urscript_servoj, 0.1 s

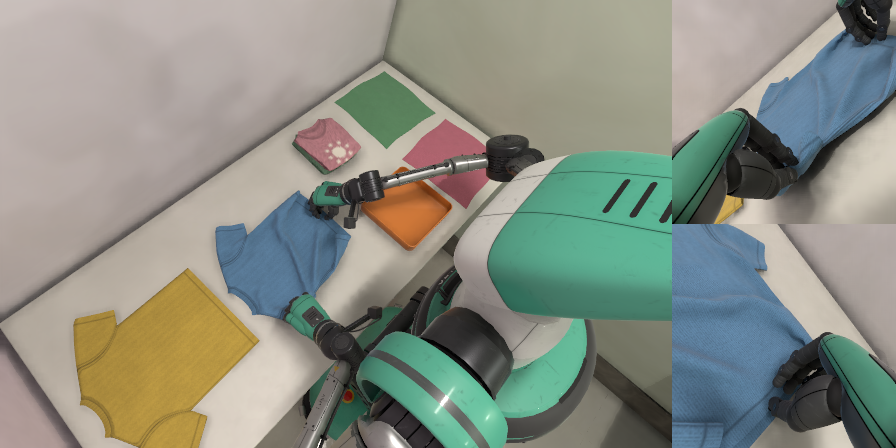R joints 48 44 -73 106 28 -53 45, 473 -83 16, 1 0 -100, 91 42 1, 10, tips 15 34 125, 21 59 126, 4 60 126, -13 60 121, -28 62 109. L joints 6 66 -62 142 -25 -67 85, 306 152 49, 25 -2 -97, -97 7 -25, 0, tips 15 -40 125, 22 -53 126, 4 -51 126, -12 -47 122, -27 -49 109. Torso joints 275. Base. Camera 140 344 992, 26 -39 -88, -71 -69 10
servoj([0.8303, 0.7717, -1.2695, 1.8502, 0.4833, -0.9234, 0.7804]) # right
rq_move(228) # right
set_thumb([0.015, 0.034, 0.125]) # right
set_index([0.021, 0.059, 0.126]) # right
set_middle([0.004, 0.060, 0.126]) # right
set_ring([-0.013, 0.060, 0.121]) # right
set_little([-0.028, 0.062, 0.109]) # right
servoj([0.1017, 1.1596, -1.0769, 2.4829, -0.4424, -1.1667, 1.4784]) # left
rq_move(255) # left
set_thumb([0.015, -0.040, 0.125]) # left
set_index([0.022, -0.053, 0.126]) # left
set_middle([0.004, -0.051, 0.126]) # left
set_ring([-0.012, -0.047, 0.122]) # left
set_little([-0.027, -0.049, 0.109]) # left
set_torso([0.275])
set_base([0.000, 0.000, 0.0000])

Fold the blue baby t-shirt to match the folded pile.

servoj([0.8271, 0.7699, -1.2720, 1.8429, 0.4817, -0.9181, 0.7801]) # right
rq_move(222) # right
set_thumb([0.016, 0.033, 0.125]) # right
set_index([0.021, 0.060, 0.126]) # right
servoj([0.1624, 1.1580, -1.0333, 2.5067, -0.2759, -1.1905, 1.4023]) # left
set_thumb([0.019, -0.074, 0.108]) # left
set_index([0.019, -0.032, 0.117]) # left
set_middle([0.005, -0.042, 0.121]) # left
set_little([-0.027, -0.050, 0.109]) # left
set_base([0.000, 0.000, 0.0003])
